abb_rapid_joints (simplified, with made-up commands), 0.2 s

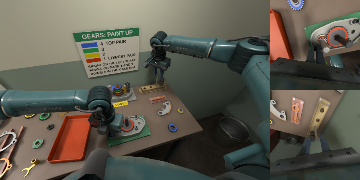R joints 92 40 -98 76 -101 85 -88, 582 -296 115, 13 -20 -97, 82 57 0, 32. L joints 83 19 -99 114 -100 82 68, 338 13 52, 0 0 -100, -45 -89 0, 9. Torso joints 352. Base. Camera 108 -23 496, 70 -20 -69, -27 -96 0
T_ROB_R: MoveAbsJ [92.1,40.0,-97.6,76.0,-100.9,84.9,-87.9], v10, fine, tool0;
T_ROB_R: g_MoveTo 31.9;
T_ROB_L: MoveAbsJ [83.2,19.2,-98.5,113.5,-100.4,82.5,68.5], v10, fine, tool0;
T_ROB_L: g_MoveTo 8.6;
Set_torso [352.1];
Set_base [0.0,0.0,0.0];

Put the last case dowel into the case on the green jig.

T_ROB_R: MoveAbsJ [91.8,39.5,-97.7,75.2,-101.0,84.5,-88.2], v20, fine, tool0;
T_ROB_R: g_MoveTo 20.9;
T_ROB_L: MoveAbsJ [83.2,19.3,-98.7,113.5,-100.5,82.5,68.5], v10, fine, tool0;
T_ROB_L: g_MoveTo 0.0;
Set_base [0.0,0.1,0.0];
